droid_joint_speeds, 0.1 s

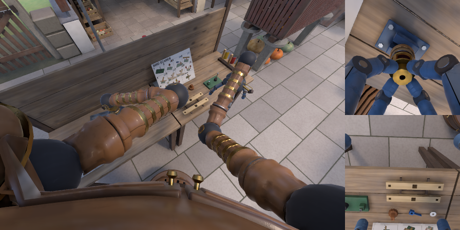R joints -29 37 46 91 -29 -116 -114, 718 -269 331, 0 0 -100, 0 100 0, 195, tips 0 -110 179, 109 0 179, 0 109 179, -109 0 179. L joints -33 67 123 110 -55 -70 120, 476 431 167, 0 0 -100, 86 51 0, 25, tips 0 23 178, 23 0 178, 0 -22 178, -22 0 178. Torso joints 631. Base. Camera 104 11 1057, 48 8 -87, 16 -99 0

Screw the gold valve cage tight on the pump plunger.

[0.00, 0.00, 0.00, 0.00, 0.00, 0.00, 0.00, 0.00, 0.000, 0.000, 0.000, 0.000, 0.000, 0.000, 0.000, 0.000, 0.000, 0.000, 0.000, 0.000, -0.28, -0.42, -0.26, -0.01, 0.25, -0.41, -1.71, 0.95, 0.000, -0.005, 0.010, 0.010, -0.006, 0.012, 0.002, -0.008, 0.010, -0.010, 0.000, 0.011, 0.001, 0.000, 0.000, 0.00]
